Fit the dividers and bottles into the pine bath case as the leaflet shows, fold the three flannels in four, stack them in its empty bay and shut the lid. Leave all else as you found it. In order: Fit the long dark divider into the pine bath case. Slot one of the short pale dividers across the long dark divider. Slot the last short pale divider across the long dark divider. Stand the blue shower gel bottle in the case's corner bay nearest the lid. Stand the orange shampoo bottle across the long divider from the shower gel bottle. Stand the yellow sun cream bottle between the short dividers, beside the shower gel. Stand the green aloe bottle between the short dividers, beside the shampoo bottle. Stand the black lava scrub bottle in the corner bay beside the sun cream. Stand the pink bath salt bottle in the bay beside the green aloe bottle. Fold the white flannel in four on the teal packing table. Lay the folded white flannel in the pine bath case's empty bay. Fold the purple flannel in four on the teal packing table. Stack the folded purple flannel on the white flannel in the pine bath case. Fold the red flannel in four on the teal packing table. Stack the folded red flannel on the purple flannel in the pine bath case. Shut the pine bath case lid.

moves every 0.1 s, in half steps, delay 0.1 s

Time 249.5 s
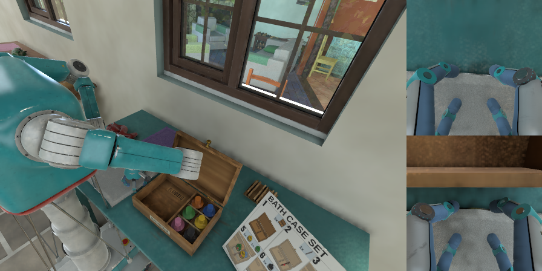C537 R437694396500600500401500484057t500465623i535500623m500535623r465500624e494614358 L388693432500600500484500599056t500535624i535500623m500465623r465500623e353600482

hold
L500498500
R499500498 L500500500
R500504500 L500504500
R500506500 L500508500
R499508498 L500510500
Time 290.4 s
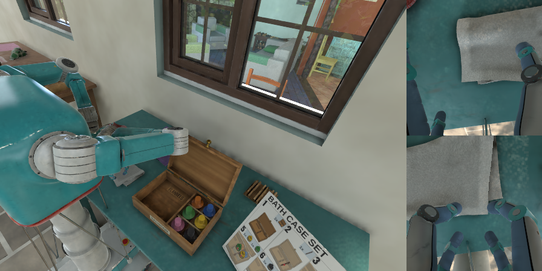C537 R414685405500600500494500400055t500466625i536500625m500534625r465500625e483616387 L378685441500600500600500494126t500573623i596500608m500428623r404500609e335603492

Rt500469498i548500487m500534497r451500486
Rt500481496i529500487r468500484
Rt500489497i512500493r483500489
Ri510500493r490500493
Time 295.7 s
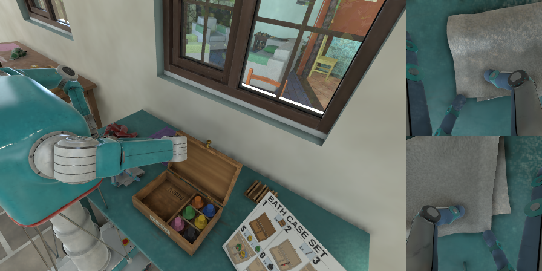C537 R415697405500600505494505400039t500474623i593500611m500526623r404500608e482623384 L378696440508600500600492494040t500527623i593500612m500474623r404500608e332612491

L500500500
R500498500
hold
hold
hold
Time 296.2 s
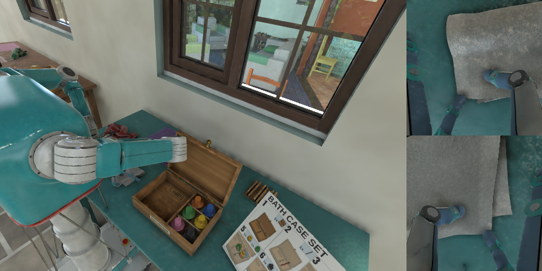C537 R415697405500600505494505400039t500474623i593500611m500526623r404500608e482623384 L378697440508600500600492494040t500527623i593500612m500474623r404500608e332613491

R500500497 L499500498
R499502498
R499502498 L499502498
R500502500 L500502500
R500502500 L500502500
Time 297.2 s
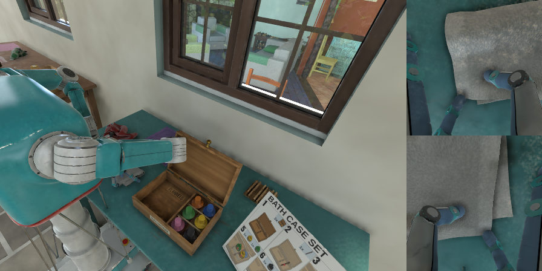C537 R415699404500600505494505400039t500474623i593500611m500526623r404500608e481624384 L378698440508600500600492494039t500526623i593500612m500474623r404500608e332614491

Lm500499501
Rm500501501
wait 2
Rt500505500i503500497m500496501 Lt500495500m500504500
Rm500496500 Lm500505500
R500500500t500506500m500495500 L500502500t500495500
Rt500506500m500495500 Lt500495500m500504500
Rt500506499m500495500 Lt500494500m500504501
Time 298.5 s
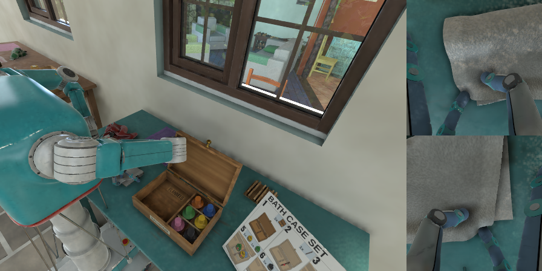C537 R415699405500600506494506400023t500480624i593500612m500517623r404500608e481624384 L379698440508600500599492494025t500522624i593500612m500483623r404500608e332614491

R500502497m500495500 Lm500505500
Rt500501500m500495500 Lm500505500
Rm500495500 Lt500499500m500505500
R500502497m500495500 Lm500505500
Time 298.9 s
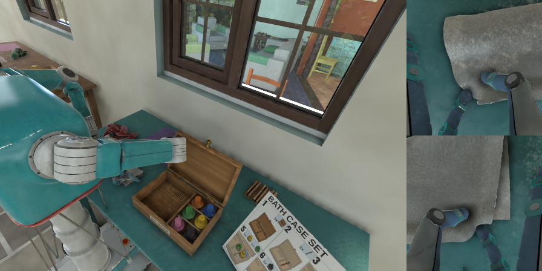C537 R414699405500600506494506400019t500480623i593500612m500512623r404500608e481624384 L378698440508600500599492494021t500522623i593500612m500488623r404500608e332614491

Rm500495500 Lm500505500
Rm500495500 L497502500m500505500
Rm500495500 Lm500505500
Rm500494502 Lm500506501
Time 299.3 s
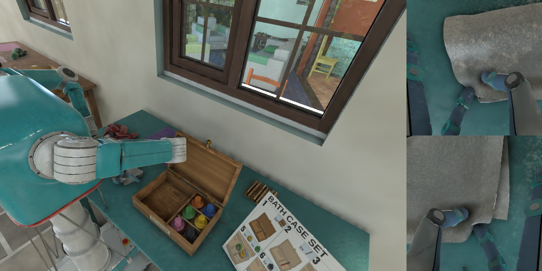C537 R414699405500600506494506400014t500480624i593500612m500507623r404500608e481624384 L378698440508600500599492494016t500523624i593500612m500493623r404500608e332614491

Rm500494502 Lm500507502
Rt500502499m500492500 Lm500507501
Rt500512495i502500498m500485489r502500502 Lt500491497i503500497m500510493r501500501
Rt500520490i499500500m500475479r505500504 L500504500t500482492i501500500m500521482r505500504
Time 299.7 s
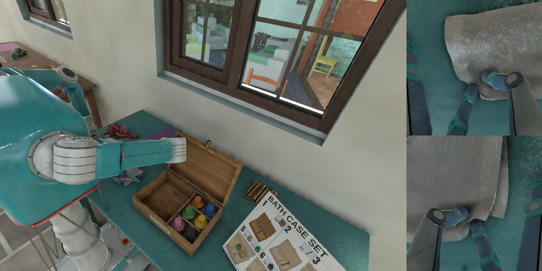C537 R414699404500600506494506400007t500479624i593500612m500500625r404500608e481624384 L378698440508600500599492494010t500523624i593500612m500500625r404500608e332614491

R502502499t500525486i497500502m500471471 L500502500t500476486i498500502m500529472
R500500497i496500503m500472474r505500504 Lt500478487i496500503m500526476r505500504
Rt500521487i497500502r505500504 Li495500504m500526477r505500504
R500502497i498500501r505500504 Lt500480488i495500504r505500504
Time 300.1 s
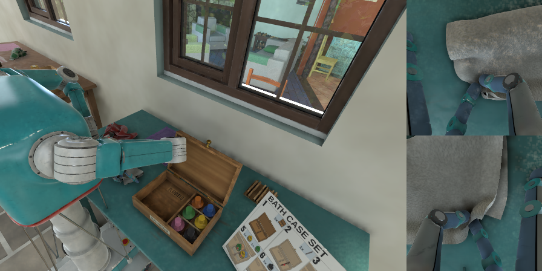C537 R414699405500600506494506400002t500483622i586500616m500498623r409500613e481624384 L378698440508600500599492494001t500518622i591500613m500504621r409500612e332614491

Rr506500504 L499502498i495500504r506500504
R500502497i501500499r506500504 Lr506500504
Rr506500504 Lr506500504
Ri503500498r506500503 Lr506500503
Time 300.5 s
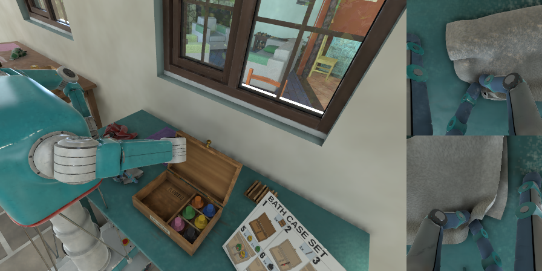C537 R414699405500600506494506400002t500483622i581500620m500498623r415500617e481624384 L378698440508600500600492494001t500518622i585500617m500504622r415500617e332614491

Rr505500503 Lr506500503
L497502500
Rr504500502 Lr505500502
Rr502500501
R500504497
Rr501500500
R500502497
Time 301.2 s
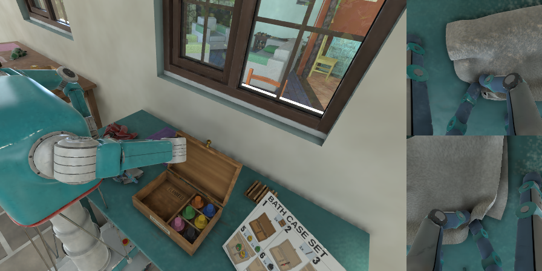C537 R414699405500600506494506400002t500483622i582500620m500498623r423500621e481624384 L378698440508600500599492494001t500518622i585500618m500504622r424500621e332614491

Rt500521488r501500500
Rr502500501
L499502498
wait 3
R500500497 L497500500
R502496499 L497498500
R502492499 L498492501
R504486499 L498486501
R504480499 L500480500
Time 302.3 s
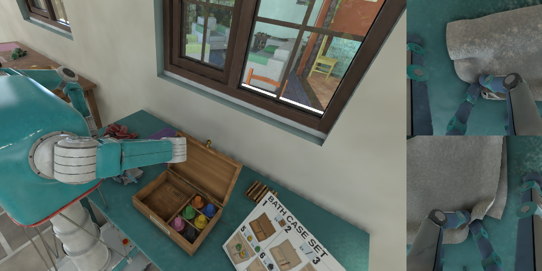C537 R415698405500600505494505400002t500484622i582500619m500498623r425500622e482623384 L378698440508600500600492494001t500518622i585500618m500504622r424500621e332614491

R503476500 L501476502
R504472502 L501474504
R504470502 L500472503
R504470502 L501470502
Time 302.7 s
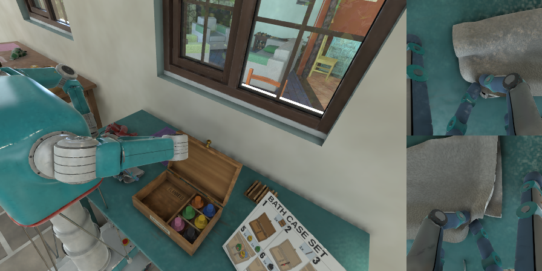C537 R416694405500600505494505400002t500484622i582500619m500498623r425500622e483620384 L378694441508600500600492494001t500518622i585500618m500504622r424500621e331611492

R504470502 L500470503
R504470502 L500472503
R504472502 L501474502
R503478500 L501478502
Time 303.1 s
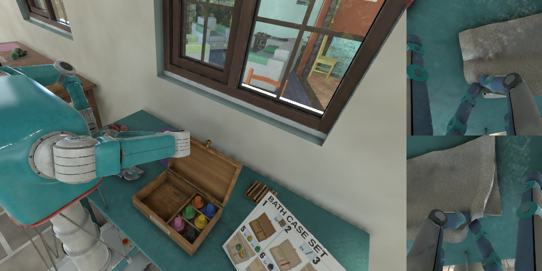C537 R417688406500600505494505400002t500484622i582500619m500498623r425500622e484616385 L378688442508600500600492494001t500518622i585500618m500504621r424500621e331607493

R503482500 L498482501
R503488500 L498486501e500486503
R500492500 Le501490502
hold
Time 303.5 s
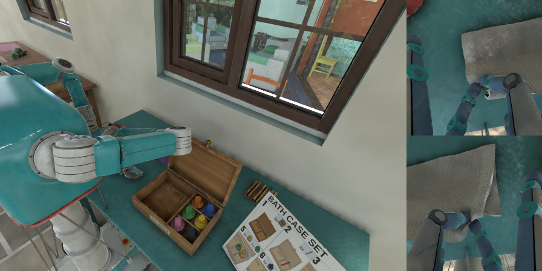C537 R418684406500600505494505400002t500484622i583500619m500498623r425500622e485613385 L379684442508600500600492494001t500518622i585500618m500504621r424500621e331604493

L499498498
R499498498
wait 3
R499500498
R500506497
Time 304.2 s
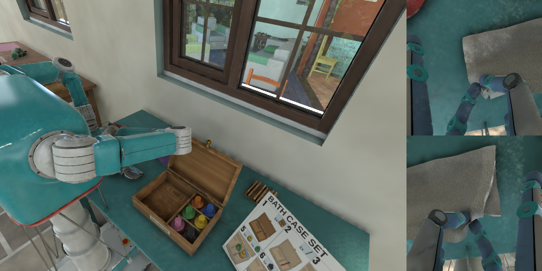C537 R417684406500600505494505400002t500484622i583500619m500498623r425500622e485613385 L379684442507600500600493494001t500518622i585500618m500504621r424500621e331603493

R497514497
R496522495
R495530494
R495536494
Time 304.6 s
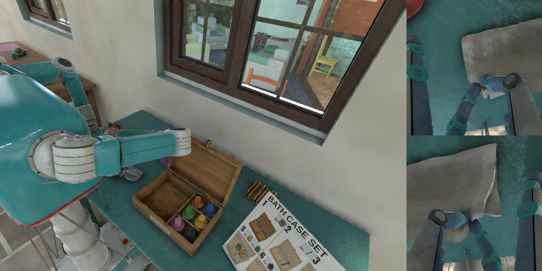C537 R417687406500600505494505400002t500484622i583500619m500498623r425500622e485615385 L379684442507600500600493494001t500518622i585500618m500504621r424500621e331603493

R496534495
R498526494
R497516497
R497508497
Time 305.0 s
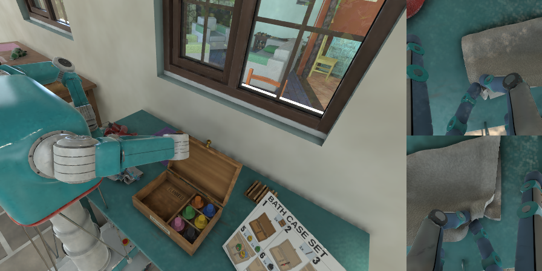C537 R417695405500600505494505400002t500484622i583500619m500498623r425500622e483620384 L379684442508600500600492494001t500518622i585500618m500504621r424500621e331603493

R499504498
hold
hold
hold
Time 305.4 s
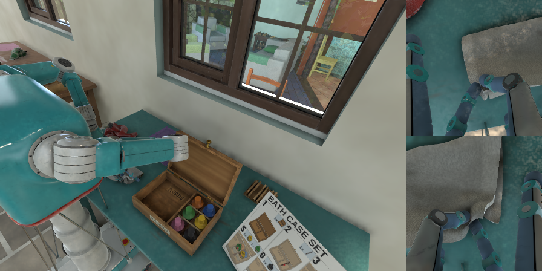C537 R416696405500600505494505400002t500484622i583500619m500498623r425500622e483621384 L379684442507600500600493494001t500518622i585500618m500504621r424500621e331603493

Rt500518489i503500498m500476478r498500499
Rt500507496i504500497m500495492r490500494
Rt500495500i508500494m500519499r486500492
Rt500489502i513500490m500522500r482500488
Rt500487502m500528500r486500491
Rm500519501
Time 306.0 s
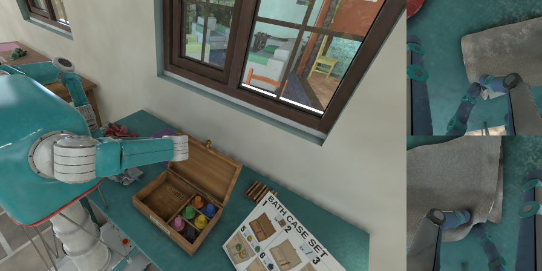C537 R416696405500600505494505400016t500480622i587500616m500509621r413500615e483621384 L379684442507600500600493494001t500518622i585500618m500504621r424500621e331603493

Rt500497500i503500497m500510501r495500496
Ri502500498r498500498
Rt500501500i501500499
Rt500506498i499500501m500492497r502500501
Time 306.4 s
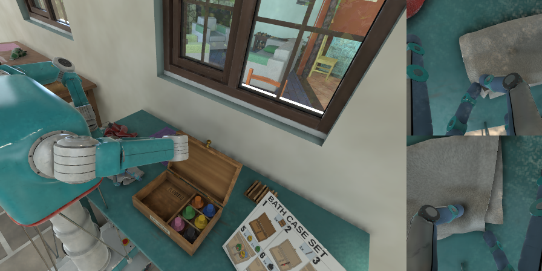C537 R416696405500600505494505400042t500472623i595500610m500527623r404500609e483621384 L379684442507600500600493494001t500518622i585500618m500504621r424500621e331603493

Rt500511496i495500504m500485494r505500504
Rt500511496m500484494r505500504
Rt500496502i502500498m500505503r498500499
R499496498i504500497
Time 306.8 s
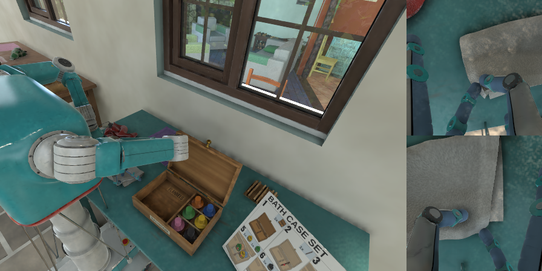C537 R416696405500600505494505400021t500482620i592500612m500516619r408500611e483621384 L379684442507600500600493494001t500518622i585500618m500504621r424500621e331603493

R500492497r496500497
R503484497m500506501
R505476496
R508466494
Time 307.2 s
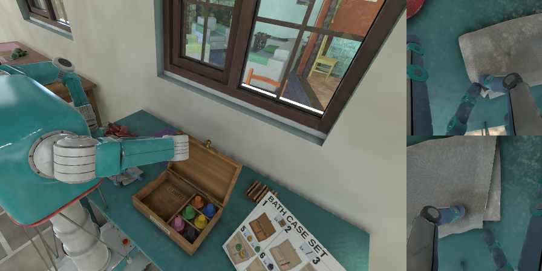C537 R417695404500600505494505400038t500474623i596500608m500525623r404500608e484620384 L379684442507600500600493494001t500518622i585500618m500504621r424500621e331603493

R512456490
R518450488
R523450487
R524454485
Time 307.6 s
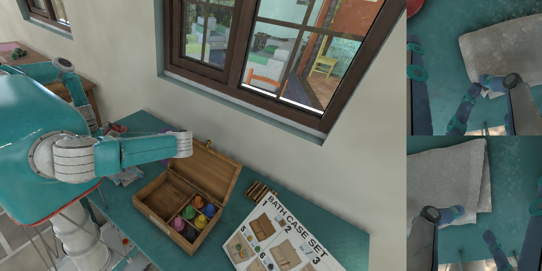C537 R419686403500600505494505400040t500474623i596500608m500527623r404500608e487614382 L379684442507600500600493494001t500518622i585500618m500504621r424500621e331603493

R523462487
R517472489e517484483
R511480491
R506488495
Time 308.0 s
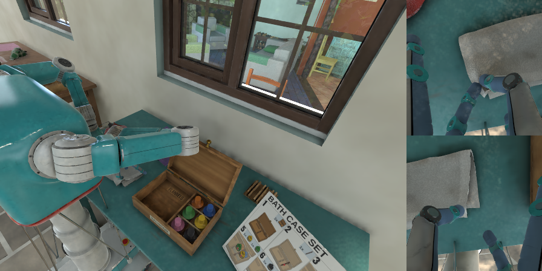C537 R424679400500600505494505400040t500474623i596500608m500527623r404500608e492608379 L379684442507600500600493494001t500518622i585500618m500504621r424500621e331603493

hold
hold
R500500500502500499500
R498504501504500499500
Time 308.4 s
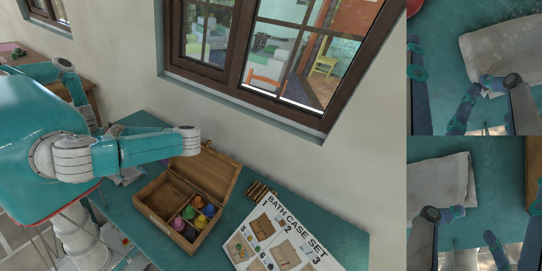C537 R425677400500600505494505400040t500474623i596500608m500527623r404500608e493607378 L379684442508600500600492494001t500518622i585500618m500504621r424500621e331603493

R495510504507500499500
R494516505510500500500
R492524509512500498500
R492532512514500499500
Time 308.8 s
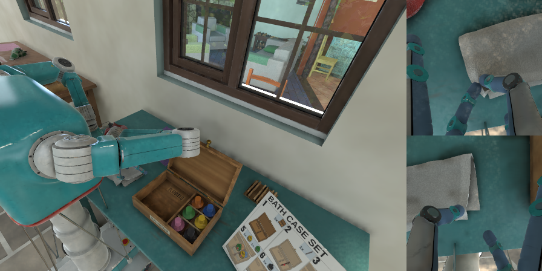C537 R425680401501599510494510401040t500474623i596500608m500527623r404500608e492609378 L379684442507600500600493494001t500518622i585500618m500504621r424500621e331603493

R492536512517500499500
R492536512517500499500
R492536509514500499500
R495534507510500500500
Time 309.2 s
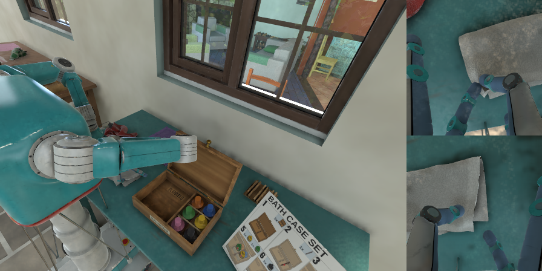C537 R423688404502598521494521402040t500474623i596500608m500527623r404500608e490616377 L379684442507600500600493494001t500518622i585500618m500504621r424500621e331603493

R498528504
R498522501
R497514500
R499508498
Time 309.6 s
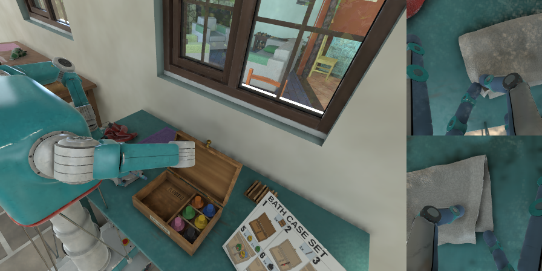C537 R422694405502597526494526404040t500474623i596500608m500527623r404500608e489621376 L379684442507600500600493494001t500518622i585500618m500504621r424500621e331603493

hold
hold
R499498498
hold
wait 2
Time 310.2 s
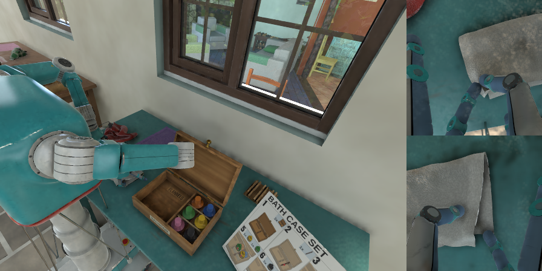C537 R422696405502597525494526403040t500474623i596500608m500527623r404500608e489622376 L379684442507600500600493494001t500518622i585500618m500504621r424500621e331603493

R500498500
R500500500
hold
R499500498
hold
R503500497
R506500498
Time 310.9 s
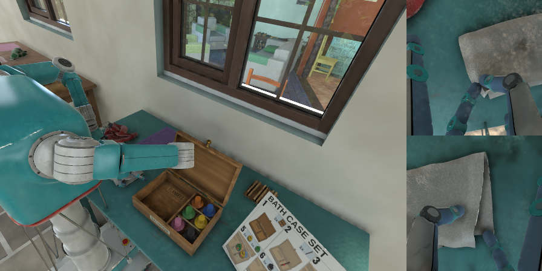C537 R422696405502597525494526403040t500474623i596500608m500527623r404500608e489622376 L379684442507600500600493494001t500518622i585500618m500504621r424500621e331603493

R507500496
R508500494
R508500494
R508498494
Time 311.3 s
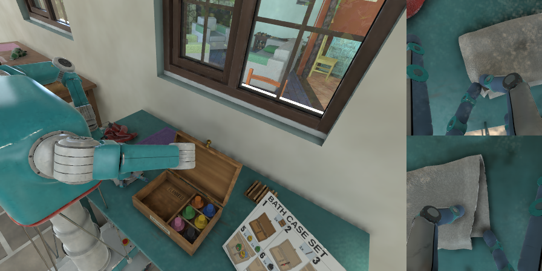C537 R424697404502597525494526403040t500474623i596500608m500527623r404500608e490622374 L379684442507600500600493494001t500518622i585500618m500504621r424500621e331603493

R507498496
R507500496
R507500496
R508500494
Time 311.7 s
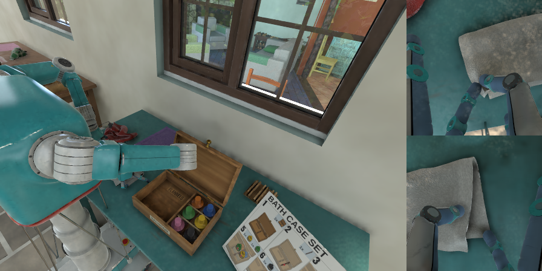C537 R426697404502597525494526403040t500474623i596500608m500527623r404500608e491621373 L379684442507600500600493494001t500518622i585500618m500504621r424500621e331603493

R508500494
R508500494
R506500495m500500501
R506498495
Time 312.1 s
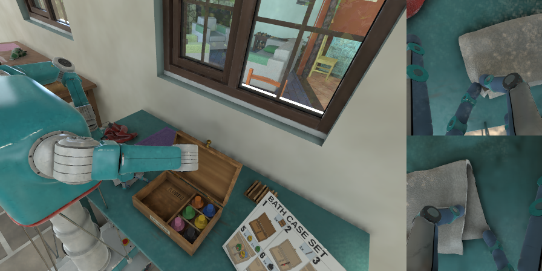C537 R427697403502597526494526404039t500474623i596500608m500526623r404500608e492621371 L379684442507600500600493494001t500518622i585500618m500504621r424500621e331603493

R505498496m500501501
hold
Rm500502501
R500498500502500499500
Rm500503501
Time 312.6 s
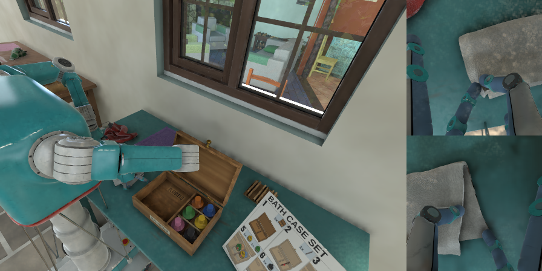C537 R428697402502597525494525403038t500474623i596500608m500525623r404500608e493620370 L379684442507600500600493494001t500518622i585500618m500504621r424500621e331603493

hold
hold
L500498497
L501498494500498500500
Rm500503501 L500498490498494501500
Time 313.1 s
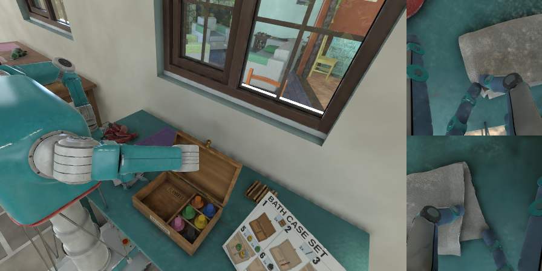C537 R428697402502597526494526404039t500474623i596500608m500526623r404500608e493620370 L379684442507600500600493494001t500518622i585500618m500504621r424500621e331603493

Rm500504500 L500500487500492503500
L500500482500490503500
L502500477500488503500
L503500475499486506500
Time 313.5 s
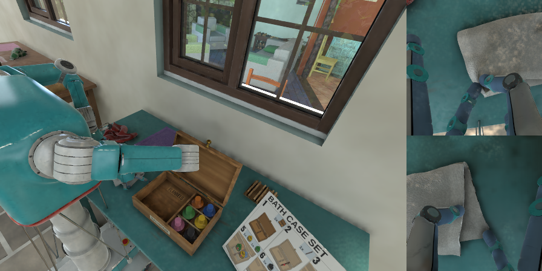C537 R429697402502597526494526404040t500474623i596500608m500527623r404500608e493620371 L379685439506600500600494501001t500518622i585500618m500504621r424500621e333605493

Rm500503501 L501502473499486506500
L501502473499486506500
L501504473500486503500
L503506475500486503500
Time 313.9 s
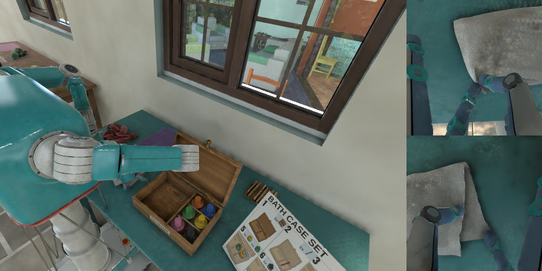C537 R429697402502597526494526404040t500474623i596500608m500527623r404500608e493620371 L379685434502600500599498511001t500518622i585500618m500504622r424500621e338609491

L504508476500486503500
L505510478500486500500
L505512481500488500500
L505512481500488500500
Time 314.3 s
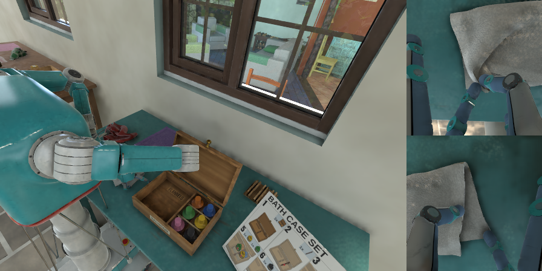C537 R429697402502597526494526404040t500474623i596500608m500527623r404500608e493620371 L380688429501600500598499521001t500518622i585500618m500504622r424500621e341614488

Rm500502502 L503512482500488500500e514516489
L503510485500492500500
L503506487500494500500
Rm500502501 L502504490500496500500
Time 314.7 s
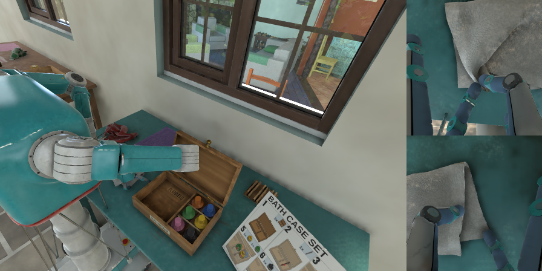C537 R428697402502597526494526404040t500474623i596500608m500527624r404500608e493620371 L381691425500600500596500528001t500518622i585500618m500504622r424500621e344618486

L501502494500496500500
hold
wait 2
R499496498m500502500
R499492498
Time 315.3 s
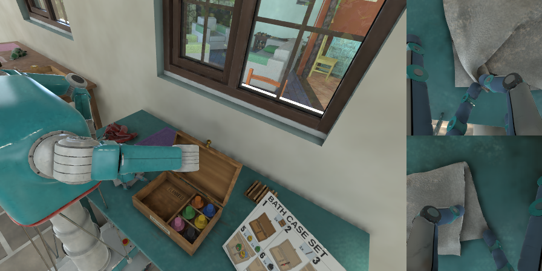C537 R428697402502597526494526404040t500474623i596500608m500526624r404500608e493620371 L381691424500600499595500530001t500518622i585500618m500504622r424500621e345619485

R500484500
R497478500500498500500
R490476500500490500500m500499500
R480478501503484500500
